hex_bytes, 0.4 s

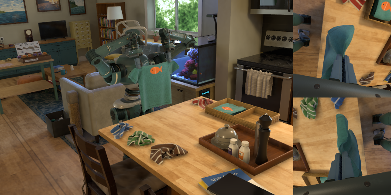R -78 465 1943, 15 97 -21, -57 26 78, 3. L 145 467 2102, 15 96 -22, 56 -27 -78, 3. Base. Camera 843, -2 33 94, 100 5 0

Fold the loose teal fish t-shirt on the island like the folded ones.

7F57FB7E7800800800FE18048017E2800800800FE6800800800
